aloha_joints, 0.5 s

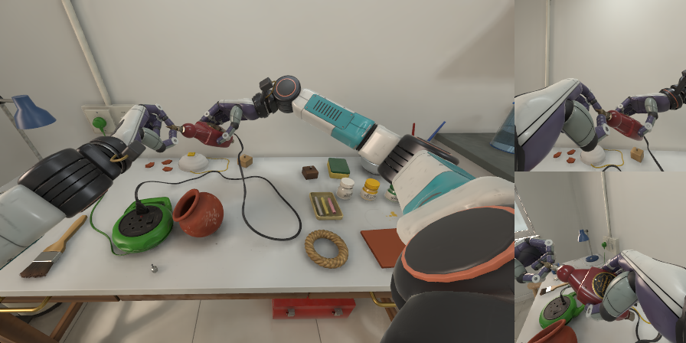R joints 39 70 -16 93 118 -53 8, 574 -335 977, 8 78 -62, 98 6 21, 67, tips 15 11 123, 21 94 122, 3 92 123, -13 94 121, -29 100 99. L joints 76 15 -71 99 12 -26 91, 567 -239 1016, 15 -87 -47, -72 23 -65, 0, tips 18 -37 104, 20 -57 104, 7 -33 71, -8 -29 65, -17 -31 57. Torso joints 278. Camera 140 -63 1201, 57 -59 -58, -72 -70 0
[1.330, 0.253, -1.239, 1.731, 0.213, -0.459, 1.593, 0.00, 0.018, -0.037, 0.104, 0.020, -0.057, 0.104, 0.007, -0.033, 0.071, -0.008, -0.029, 0.065, -0.017, -0.031, 0.057, 0.672, 1.227, -0.272, 1.620, 2.066, -0.919, 0.135, 0.72, 0.015, 0.011, 0.123, 0.021, 0.094, 0.122, 0.003, 0.092, 0.123, -0.013, 0.094, 0.121, -0.029, 0.100, 0.099, 0.278]

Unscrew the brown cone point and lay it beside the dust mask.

[1.273, 0.079, -1.056, 1.796, 0.380, -1.172, 1.953, 0.00, 0.018, -0.043, 0.100, 0.021, -0.049, 0.098, 0.006, -0.033, 0.071, -0.009, -0.029, 0.063, -0.016, -0.031, 0.057, 0.671, 1.229, -0.271, 1.621, 2.066, -0.918, 0.136, 0.56, 0.018, 0.059, 0.104, 0.020, 0.077, 0.124, 0.005, 0.070, 0.121, -0.013, 0.088, 0.122, -0.029, 0.100, 0.099, 0.279]
